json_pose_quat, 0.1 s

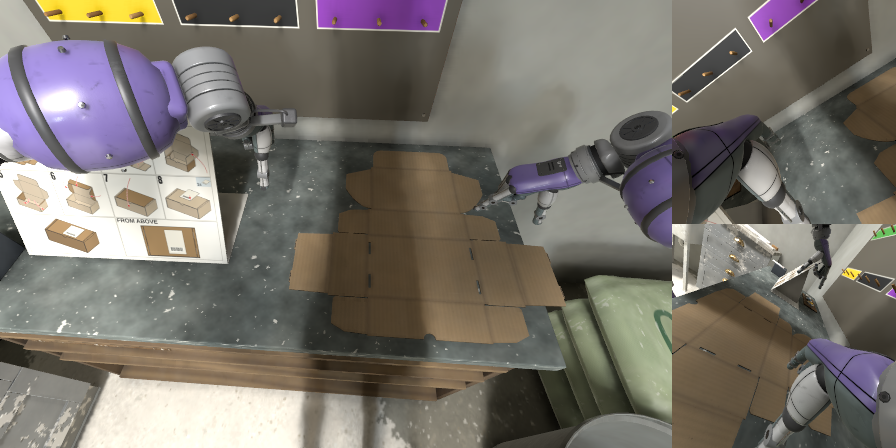R 512 -361 72, 1 5 -100, 26 96 5, 72, tips 15 -12 123, 15 105 124, 6 44 75, -10 40 67. L 571 112 174, 0 0 -100, -100 0 0, 72, tips 15 12 123, 15 -105 124, 6 -44 74, -10 -40 66. Base. Head -2 54. Camera 145 -2 558, 58 -2 -81, -3 -100 0
{"right": {"position": [0.512, -0.361, 0.072], "rotation": [0.003, 0.132, 0.991, 0.027], "gripper": 0.072, "thumb": [0.015, -0.012, 0.123], "index": [0.015, 0.105, 0.124], "middle": [0.006, 0.044, 0.075], "ring": [-0.010, 0.040, 0.067]}, "left": {"position": [0.571, 0.112, 0.174], "rotation": [0.000, 0.707, -0.707, 0.000], "gripper": 0.072, "thumb": [0.015, 0.012, 0.123], "index": [0.015, -0.105, 0.124], "middle": [0.006, -0.044, 0.074], "ring": [-0.010, -0.040, 0.066]}, "base": [0.000, 0.000, 0.000], "head": [-0.029, 0.947]}

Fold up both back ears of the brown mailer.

{"right": {"position": [0.513, -0.361, 0.070], "gripper": 0.068, "thumb": [0.015, -0.009, 0.124], "index": [0.015, 0.103, 0.125], "middle": [0.006, 0.044, 0.074]}, "left": {"position": [0.571, 0.105, 0.167], "rotation": [0.000, 0.682, -0.731, 0.000], "gripper": 0.069, "thumb": [0.015, 0.010, 0.124], "index": [0.015, -0.103, 0.125]}}
